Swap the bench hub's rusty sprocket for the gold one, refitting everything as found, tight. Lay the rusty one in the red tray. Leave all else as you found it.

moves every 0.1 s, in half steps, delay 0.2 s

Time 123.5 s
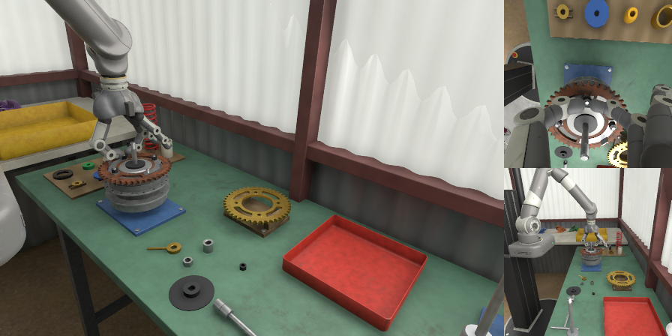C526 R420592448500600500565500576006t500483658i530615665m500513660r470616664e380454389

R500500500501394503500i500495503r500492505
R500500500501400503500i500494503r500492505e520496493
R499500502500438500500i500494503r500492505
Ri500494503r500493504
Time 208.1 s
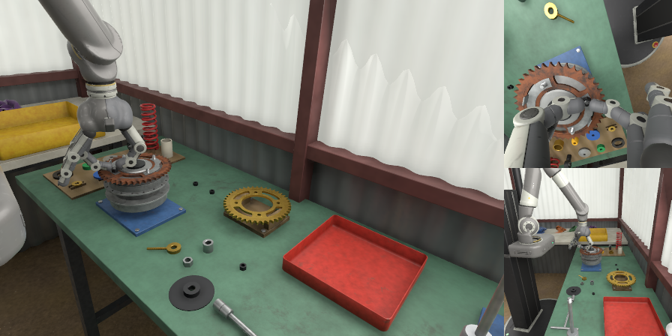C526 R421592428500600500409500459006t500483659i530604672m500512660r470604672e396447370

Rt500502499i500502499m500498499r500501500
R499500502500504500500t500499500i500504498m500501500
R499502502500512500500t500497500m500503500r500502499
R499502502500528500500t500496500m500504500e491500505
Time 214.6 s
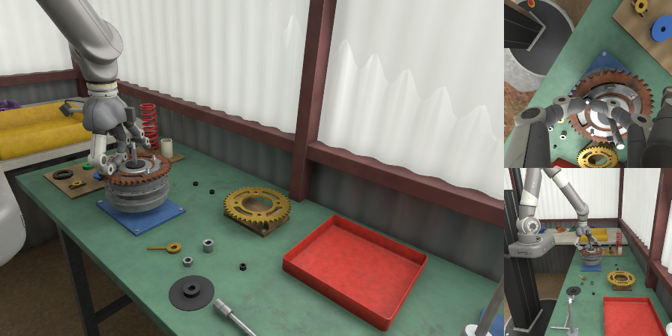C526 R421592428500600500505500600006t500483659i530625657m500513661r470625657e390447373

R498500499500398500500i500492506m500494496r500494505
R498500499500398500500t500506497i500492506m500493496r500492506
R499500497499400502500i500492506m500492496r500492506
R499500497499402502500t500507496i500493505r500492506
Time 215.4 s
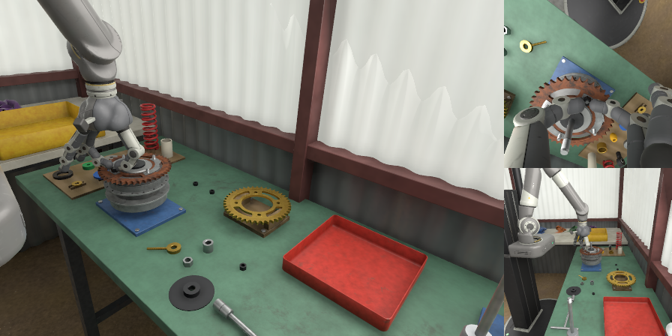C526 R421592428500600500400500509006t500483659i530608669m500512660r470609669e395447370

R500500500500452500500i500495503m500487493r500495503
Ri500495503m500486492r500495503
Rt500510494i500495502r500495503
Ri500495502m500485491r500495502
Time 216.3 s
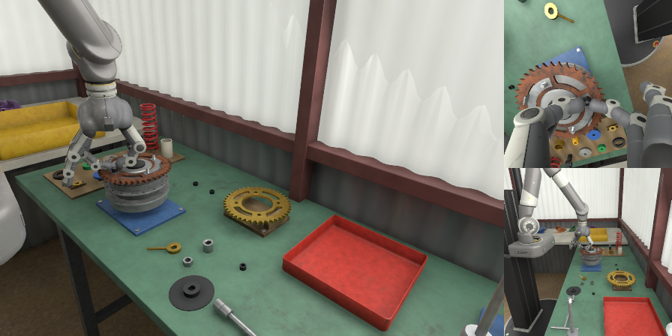C526 R421592428500600500408500460006t500483659i530599674m500513661r470599674e396446370

R500500500500558500500
R499500502500586500500t500499500i500512493m500503500r500511493
R501500503500598500500t500501499i500516490r500517489
R502500501500598500500i500516489r500518488
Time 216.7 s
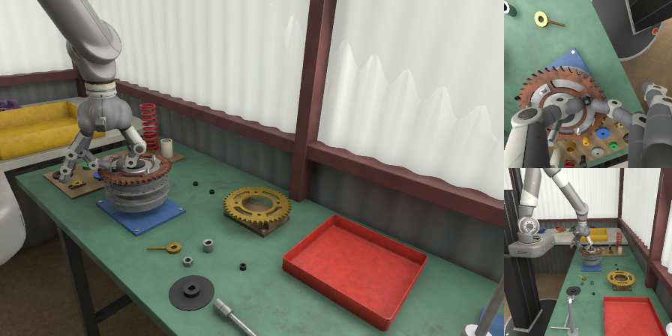C526 R420592428500600500401500484013t500480659i530601673m500516661r470601673e395446370

R500500500500598500500i500513490m500500499r500513491
R500500500500598500500i500509493r500507494e487502505
R502500501500598500500i500506495r500504497
R502500501500602500500
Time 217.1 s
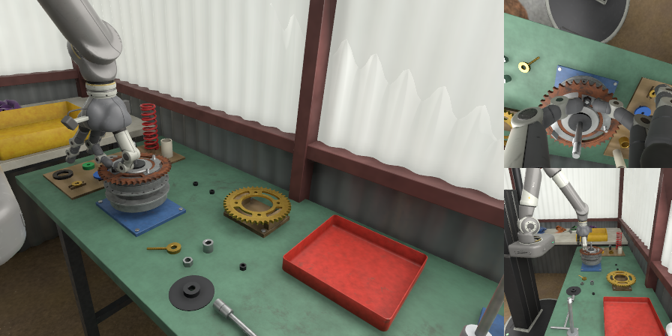C526 R421592428500600500417500556014t500480658i530618662m500517660r470621660e394447371

R502500501500602500500r500504496
R502500501500602500500i500502498r500503497
R500498500500582500500r500503497
R500498500500540500500i500504496r500504496
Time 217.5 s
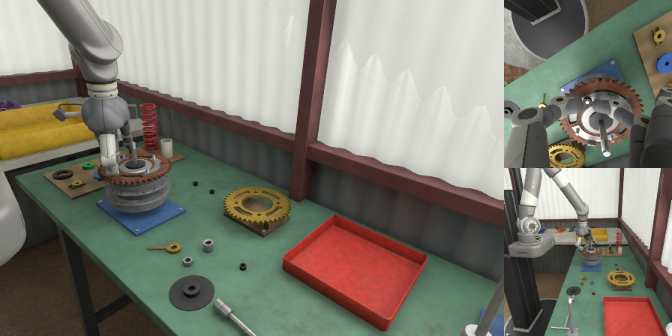C526 R421592428500600500480500598013t500480658i530622659m500517660r470623659e392447373

R500500500500510500500r500504496
hold
hold
R501500498t500505500i500503498m500496500r500503497
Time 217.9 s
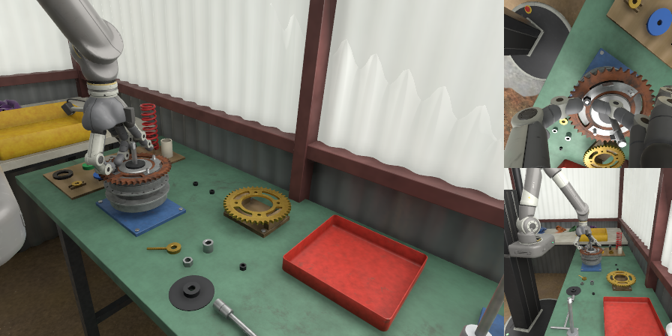C526 R421592428500600500519500598013t500480658i530622659m500517660r470622659e391447373

R501500498500496500500
R500500500500490500500t500505500m500496500r500503497
R500500500500480500500t500499500m500495501
R499500502500448500500t500501499m500498499r500503497
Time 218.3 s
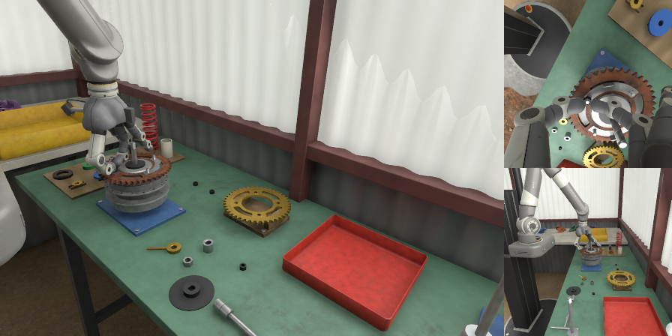C526 R421592428500600500516500599007t500483658i530624658m500514660r470621660e391447373

R500500500500414500500t500504497i500495504m500493496r500501499
R498500499500400500500t500508495i500493506m500489493r500497503
R498500499500398500500t500509494i500492506m500487492r500494505e503500497
R500500500500398500500t500510495i500492506m500486492r500492506
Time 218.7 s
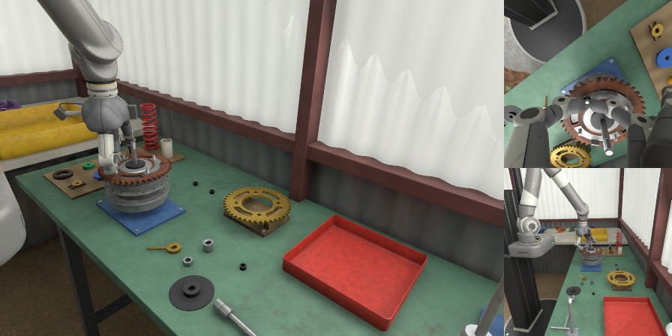C526 R421592428500600500468500595006t500483658i530622659m500513660r470620661e392447372

R500500500500400500500i500492506r500492506
R500500500500402500500i500492505r500494504
R498500499499402502500i500492505r500495503
R498500499499402502500t500510494i500492505
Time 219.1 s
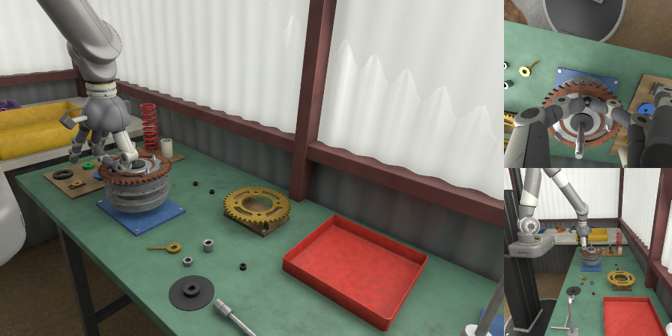C526 R421592428500600500411500545006t500483658i530613666m500513660r470611668e393447371

R498500499500402500500i500492505r500495503
R498500499500414500500i500492505r500494503
R498500499500452500500i500491504
Rr500495502
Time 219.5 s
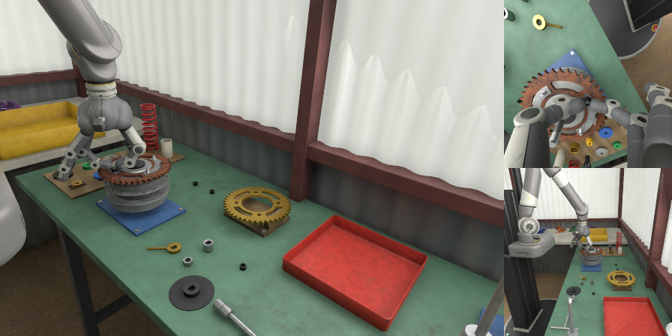C526 R421592428500600500404500472006t500483659i530603672m500513660r470606671e395447370

Ri500496502r500495502
Rr500495502
Rt500507497m500490495r500498501
Rt500502499m500498499r500502499
R498500499499504502500t500499500i500500499m500501500r500503499
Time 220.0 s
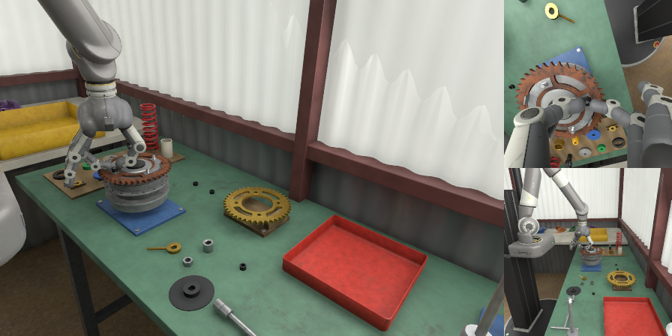C526 R421592428500600500408500460006t500483659i530595676m500513660r470597675e396446370

R498502499499510502500t500497500m500503500
R500502500500526500500t500496500m500504500
R499500502500560500500
R499500502500588500500t500499500i500509496m500502500r500507496e486500507
R500500500500598500500i500518491r500515490
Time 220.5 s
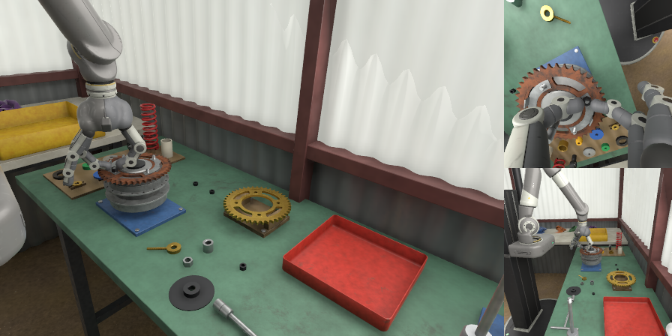C526 R421592428500600500405500469010t500481659i530595675m500515660r470600674e396447370

R500500500500598500500t500501499i500517490r500516490
R502500501500598500500i500518488r500515489
R502500501500598500500i500513490r500511492
R500500500500600500500i500509493r500507494
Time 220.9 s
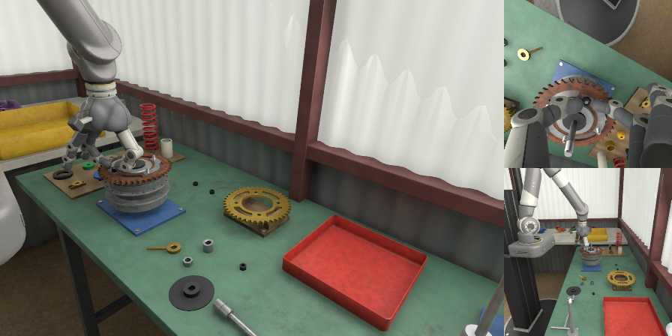C526 R420592428500600500405500530013t500480659i530607670m500517660r470610668e394447371

R502498501500602500500i500505496
R502498501500602500500r500502498
R502500501500602500500
R500500500500582500500
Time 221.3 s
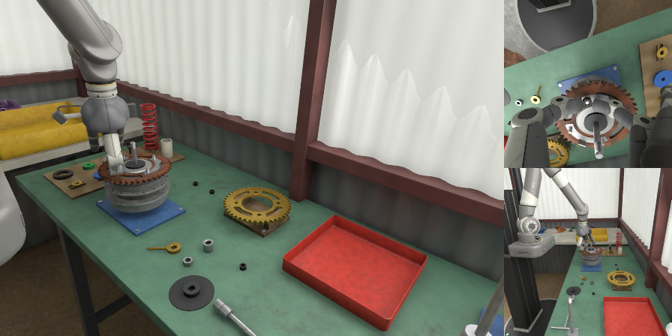C526 R421592428500600500462500592013t500480658i530623658m500517660r470623658e392447372

R500500500500542500500
hold
hold
Rt500503500m500496500
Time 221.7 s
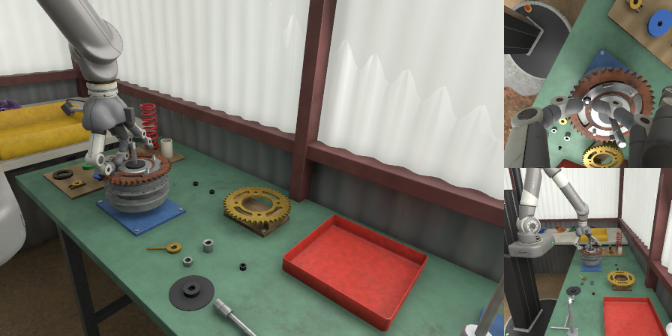C526 R421592428500600500519500598013t500480658i530624657m500517660r470624657e391447373

R500500500500496500500t500505500m500494500
R500500500500490500500t500505500
R500500500500480500500t500501500m500494500
R500500500500446500500t500501498m500496497r500499501e500500500
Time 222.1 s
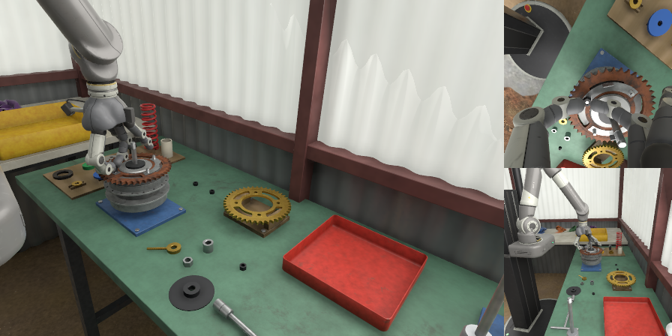C526 R421592428500600500517500599007t500483658i530624657m500513661r470624657e391447373

R500500500500414500500t500504497i500497503m500493495r500494505
R498502499500400500500t500503497i500495504m500495496r500493506
R499500497500398500500t500505498i500495504m500494497r500492506
R499500497500398500500i500495504m500493497r500492506
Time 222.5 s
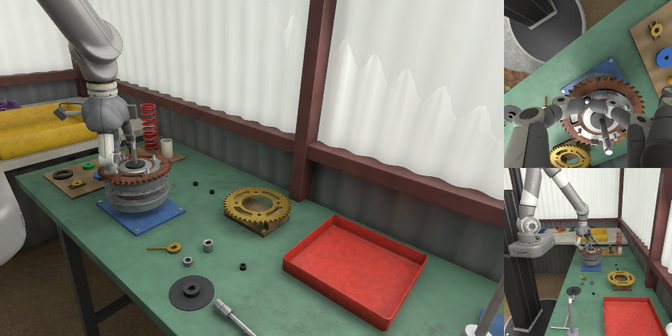C526 R421592428500600500478500598007t500482658i530624658m500512660r470623658e391447372

R499500497500400500500t500506497i500493505m500492496r500492505
R499500497500402500500i500492506m500491496r500493505
R499500497500402500500i500493505m500490495r500494504
R499500497500402500500t500507496i500493505r500495503
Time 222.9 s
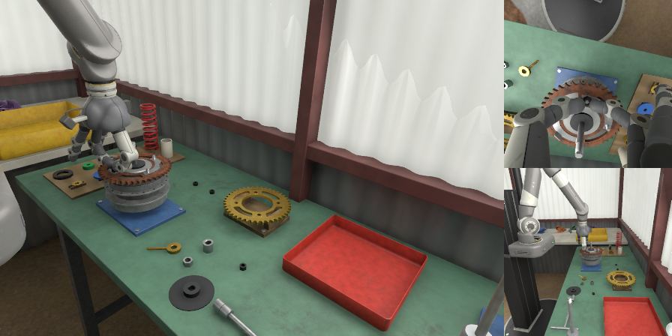C526 R421592428500600500411500545006t500483658i530615664m500513660r470612667e394447371

R501500498498402499500i500494504m500489494r500495503
R501500498498414499500t500508496i500495503m500488494r500495503
R500500500500452500500
Rt500509495i500496502m500487493r500495503
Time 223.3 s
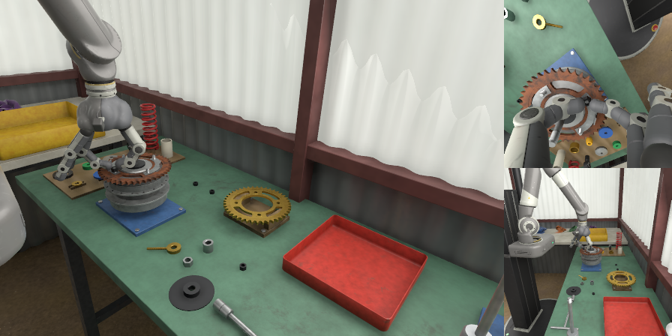C526 R421592428500600500404500472006t500483658i530607670m500512660r470606670e396446370

Ri500495502m500486492r500495503
Rt500510494i500495503r500495503
Rt500507496i500498501m500490494r500498501
Rt500502499i500502499m500497499r500502499
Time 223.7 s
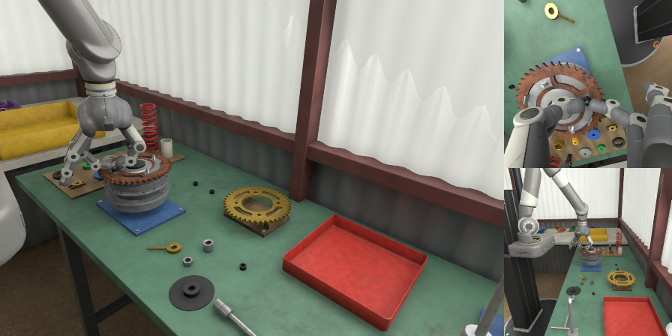C526 R421592428500600500408500460006t500483658i530602673m500512661r470600674e396446370

R500500500500504500500t500499500i500503498m500501500r500503498
R500500500500510500500t500497500m500503500e494502504
R500502500500526500500t500496500i500502499m500504500e491502505
R499500502500558500500t500498500i500502499m500504500r500502499
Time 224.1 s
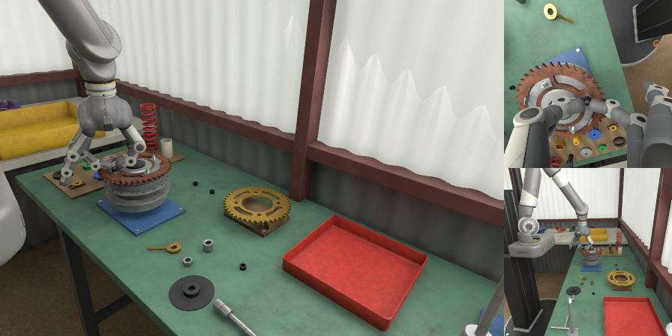C526 R421592428500600500408500461006t500483659i530602673m500512661r470600674e396446369

R500500500500586500500i500511493r500512493
R500500500500596500500i500514490r500517489
R500500500500598500500i500514490r500516489
R501500503500598500500t500501500i500511492r500512491
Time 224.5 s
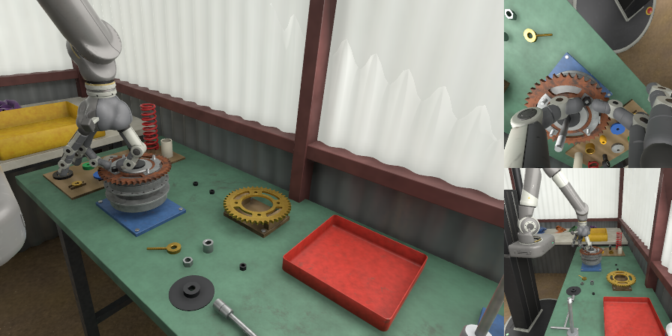C526 R421592428500600500401500511013t500480658i530609668m500517661r470608669e395447370

R501500503500598500500i500507495r500507494
R502500501500600500500i500504497r500504496
R500498500500602500500r500502498e487500505
R500498500500602500500
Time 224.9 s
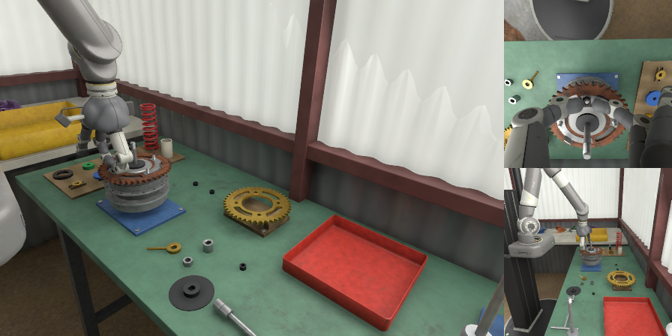C526 R421592428500600500436500577013t500481658i530624658m500517661r470622659e393447371

R502500501500602500500r500501499
R503500499500582500500
R500500500500540500500
R500500500
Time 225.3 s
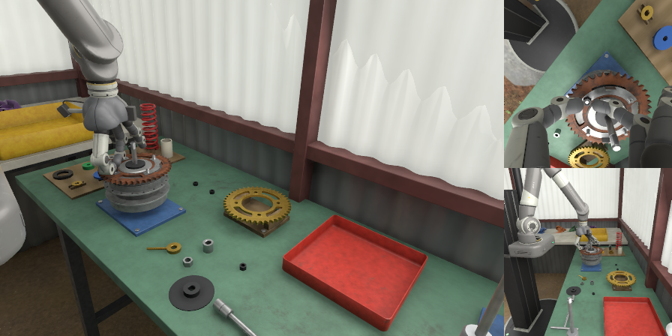C526 R421592428500600500508500600013t500481658i530624657m500517661r470624657e391447373

hold
hold
Rt500505500m500494500
hold
R500500500500492500500t500505499m500494499
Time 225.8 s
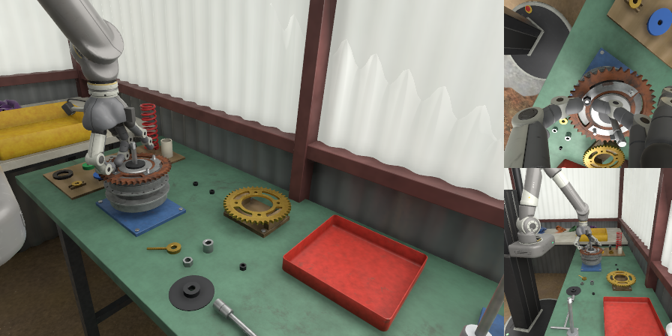C526 R421592428500600500518500598013t500481658i530624657m500517661r470624657e391447373

R500500500500478500500t500500499m500498499
R500502500500446500500t500503497i500499501m500494496r500498502
R498502499500414500500t500506495i500495504m500489493r500495504
R498500499500400500500t500509495i500491507m500486492r500493506
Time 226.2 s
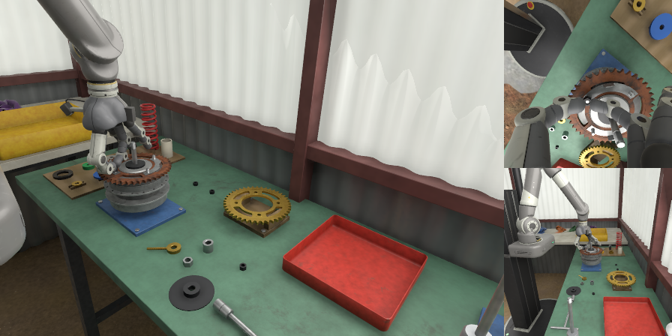C526 R421592428500600500513500599006t500483659i530624657m500513661r470624657e391447373

R498500499500396500500t500509495i500492507r500492506
R498500499502398501500i500492506m500485492r500492506
R498500499500402500500i500492506r500492506
R499500497500402500500i500492505r500492505e501500498
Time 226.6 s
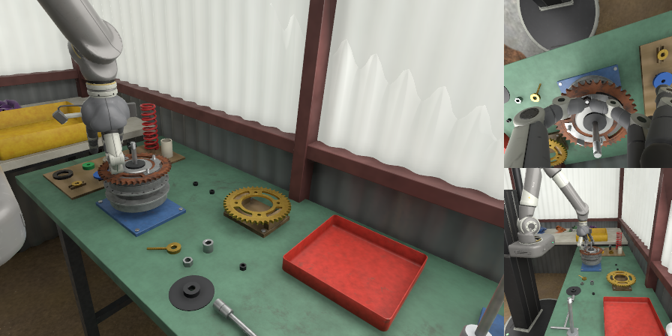C526 R421592428500600500441500581006t500483658i530617664m500513660r470618662e393447372

R499500497499402502500i500492505r500492505
R499500497500402500500i500493504r500492505
R501500498500402500500t500510494i500493504r500492505
R501500498500416500500i500494503r500492504
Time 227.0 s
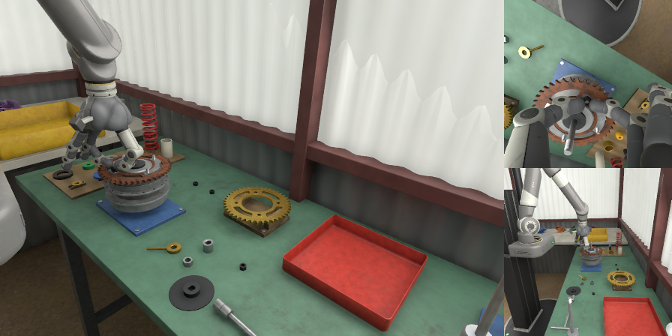C526 R421592428500600500404500527006t500483658i530608670m500512660r470609668e394446370

R500500500500452500500i500495502r500491504
Ri500496502
Ri500496502
hold
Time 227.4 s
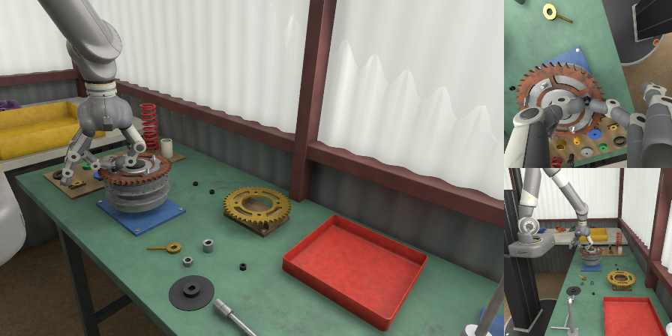C526 R421592428500600500407500462006t500483658i530600674m500512661r470600674e396446370

Rt500506497m500490495
Rt500502499i500501499m500498499r500501500
Rt500499500i500502499m500501500
R500500500500502500500t500497500m500503500
R500500500500514500500t500496500m500504500
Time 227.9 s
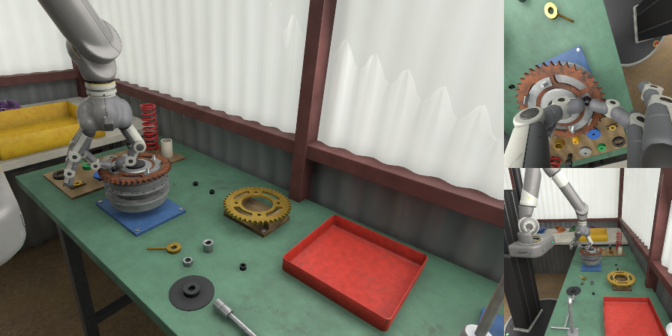C526 R421592428500600500408500460006t500483659i530596676m500512661r470596676e396446370

R500500500500550500500t500498500i500508496m500504500r500508496
R500500500500582500500i500516490r500517491
R500500500500594500500i500516490r500519488
R500500500500596500500i500516489r500516489
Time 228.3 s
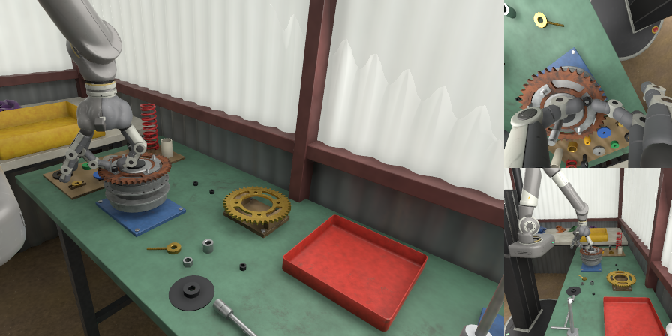C526 R421592428500600500403500477013t500480659i530600674m500516661r470598675e395446370

R499500502500594500500t500501500i500512491r500513490
R501500503500582500500i500509493r500509493
R502500501500546500500
Rr500502498
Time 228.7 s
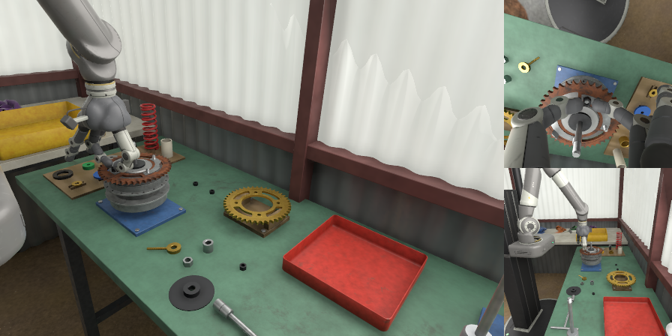C526 R421592428500600500416500555013t500480658i530621660m500517661r470621660e394446370

hold
Rr500501499
Rt500505500m500494500
hold
Rt500505500
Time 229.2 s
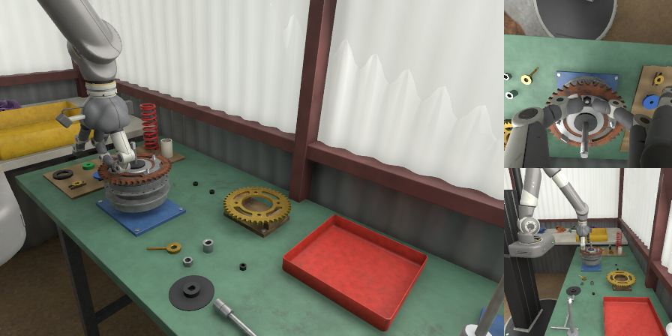C526 R421592428500600500424500565013t500481658i530624657m500517661r470624658e394447371

Rt500500499m500498499
R498502499500486500500t500503497i500498501m500493496r500497503
R498502499500450500500t500505496i500495504m500490494r500493506e497502503
R498500499499418502500t500506496i500493506r500493506
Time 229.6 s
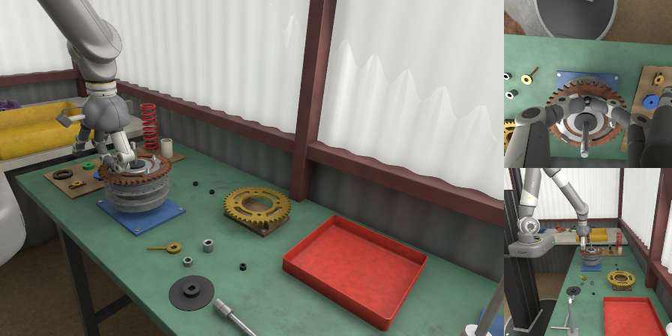C526 R421592428500600500424500565006t500484659i530624657m500513661r470624657e394446371

R498500499500406500500t500507496i500492506m500489494r500492506
R501500498500404500500t500508495i500492506r500492506
R501500498500406500500i500492506m500488493r500492506
R500500500500418500500t500509495i500492505r500492505
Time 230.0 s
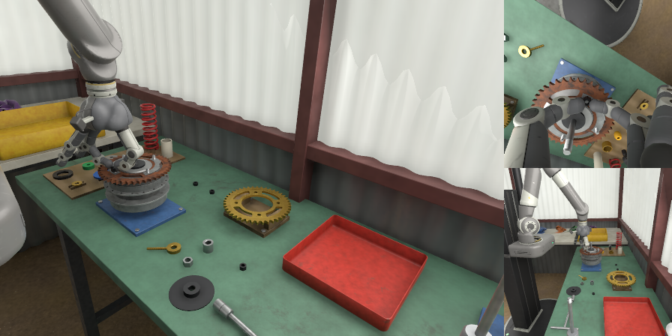C526 R420592428500600500401500516006t500483658i530618663m500512660r470617663e394446370

R500500500500454500500i500492505m500487493r500492505
R500500500500486500500t500510494i500493504m500486492r500493504
Ri500492504r500492504
hold
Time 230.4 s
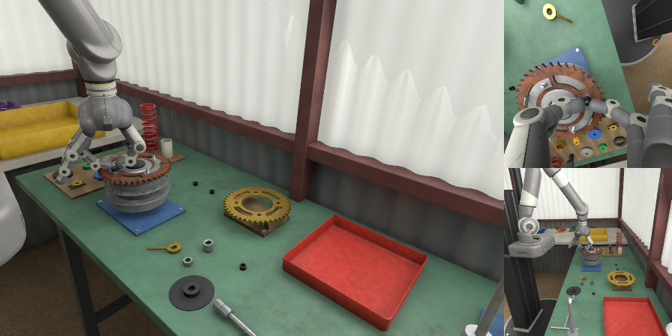C526 R421592428500600500407500462006t500483658i530608669m500512660r470608669e396446370

R500494500i500493503r500494503
R500478500i500494503r500494503
R502458501500504500500
R505430504499516502500
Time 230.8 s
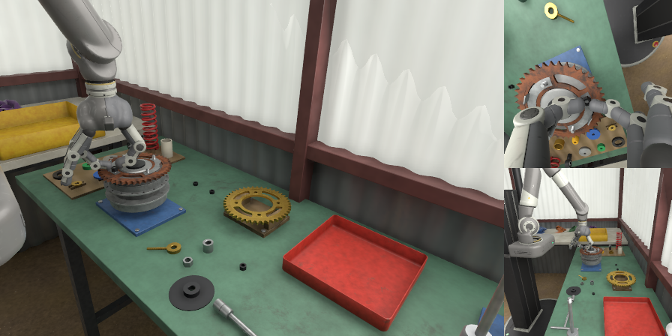C526 R421591428500600500408500460006t500483659i530599674m500512660r470599674e396446369

R514416512498528504500
R535420532498542504500
R555442551498548504500
R569482565498548506500
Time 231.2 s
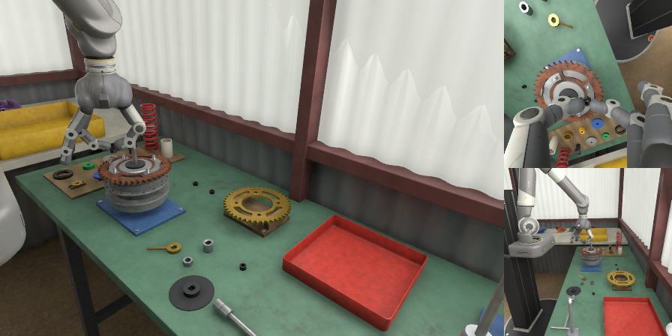C526 R422577429499600500404499471006t500483659i530595676m500512660r470595676e394444360

R575518570498544504500
R575540570499538502500e532534602
R573548569501534503500e533540598
R571550568503534503500e538544591
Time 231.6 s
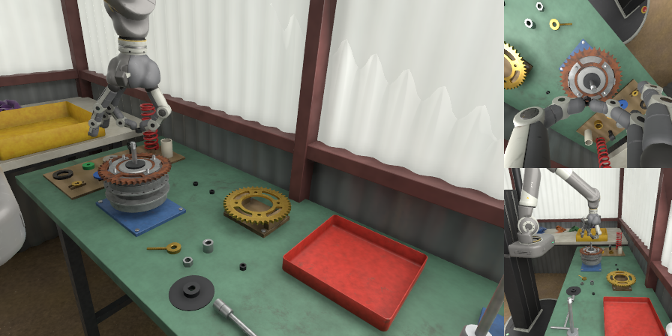C526 R436572442495600500400495506006t500483659i530595676m500512660r470595676e398447371

R574552567504534502500
R573552565502532501500
R571550564502532501500
R572552566504532502500
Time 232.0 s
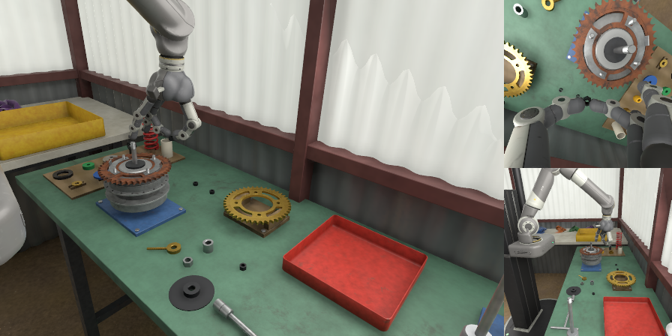C526 R452582457493600501405493532006t500483659i530595676m500512660r470595676e407457392

R569558565504532502500
R563570558504530500500e538572559
R552582547504524500500e534574553
R538592533504516500500e533572546
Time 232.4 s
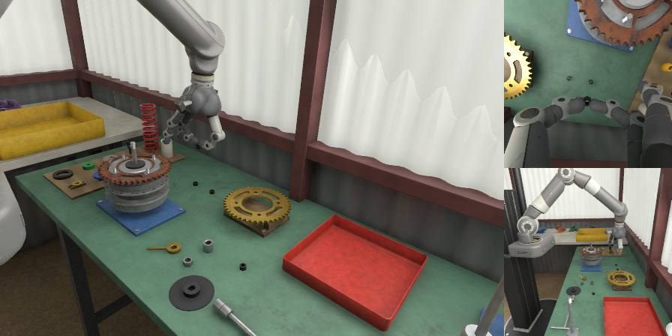C526 R467594472491600504416491554006t500483659i530595676m500512660r470595676e417471408

R526596521503512499500e531564536
R513588512503506499500e524550525
R503570503e517538518
R501548498
